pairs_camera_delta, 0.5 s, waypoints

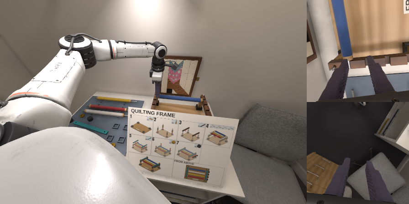R 437 256 51, 0 76 65, -21 -63 75, 34. L 30 -58 651, 3 67 74, -16 73 -66, 41. Base. Head 40 40. Camera 553, 0 -77 -64

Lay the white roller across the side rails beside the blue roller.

R: position x=+0 y=+0 z=+0 rotation rx=+0.0 ry=+0.1 rz=-0.1 | L: position x=-198 y=+36 z=+12 rotation rx=-4.0 ry=-0.8 rz=+0.6
